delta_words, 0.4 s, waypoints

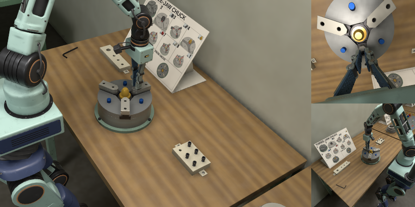R 3 918 1157, 0 100 0, -58 0 81, 11. Base. Camera 1049, 5 66 75, 100 -8 0

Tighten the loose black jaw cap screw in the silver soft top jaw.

R right 1 near 1 tipaway 0 open 15 B500500500
